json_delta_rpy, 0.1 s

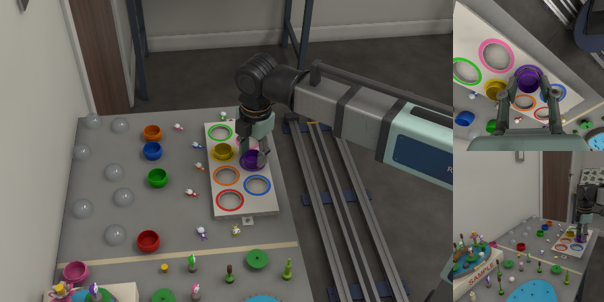R 103 -594 40, 0 0 -100, 2 100 0, 43. Base. Camera 720 -101 861, -51 -48 -72, -68 73 0

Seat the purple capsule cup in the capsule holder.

{"arm": {"position": {"x": -0.1, "y": -0.1, "z": -1.1}, "grip": 0.39}}
